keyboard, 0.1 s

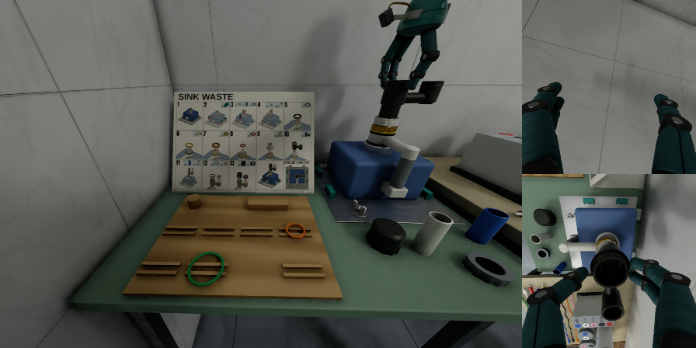R 331 3 470, 4 100 5, -3 -5 100, 59, tips 0 -39 146, 12 37 147, -12 37 147. L -145 -618 117, -77 9 63, 20 97 10, 126, tips 0 75 145, 12 -74 147, -12 -74 147. Base. Head -27 29. Camera 284, 0 48 88, 100 0 0

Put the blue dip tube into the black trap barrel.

R> r6 s1 x3 thumb 0 2 0 index 0 -3 0 middle 0 -3 0
